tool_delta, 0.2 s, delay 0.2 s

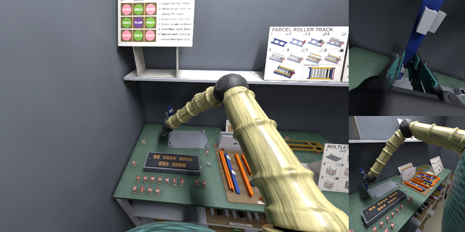R -35 626 829, 2 42 91, 100 0 -2, 20. Base. Camera 805, 0 58 81, 100 0 0

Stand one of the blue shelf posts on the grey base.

R490501505500500500488 B500500500
